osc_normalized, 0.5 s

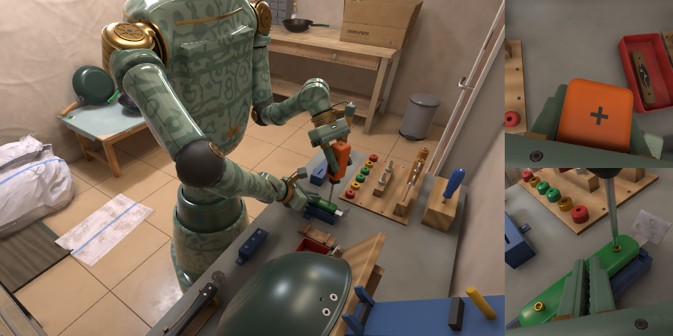R 436 48 68, 46 75 -48, 85 -52 0, 5. L 491 53 217, 61 -23 -76, -34 -94 0, 42. Base. Camera 667 -634 700, -46 66 -60, 82 57 0

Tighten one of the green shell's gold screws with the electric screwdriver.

[0.000, 0.000, 0.000, 0.000, 0.000, 0.000, 0.87, 0.001, 0.000, -0.007, 0.000, 0.000, 0.000, 0.42, 0.000, 0.000, 0.000]
